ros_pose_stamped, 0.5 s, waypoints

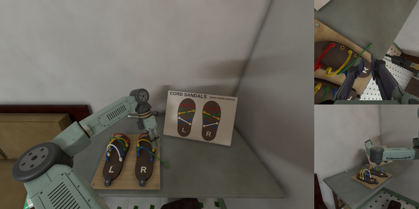R 629 48 130, -28 -29 -92, -73 -56 40, 23. Base. Camera 245 6 609, 84 6 -54, 7 -100 0
pose: {position: {x: 0.6295, y: 0.0484, z: 0.1305}, orientation: {x: 0.881, y: -0.426, z: -0.065, w: 0.194}}
gripper: {position: 0.0229}
base: {forward: 0.0000, left: 0.0000, turn_left: 0.000}

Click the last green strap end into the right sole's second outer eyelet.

pose: {position: {x: 0.6258, y: 0.0194, z: 0.1033}, orientation: {x: 0.672, y: -0.702, z: -0.028, w: 0.233}}
base: {forward: -0.0002, left: 0.0000, turn_left: 0.000}
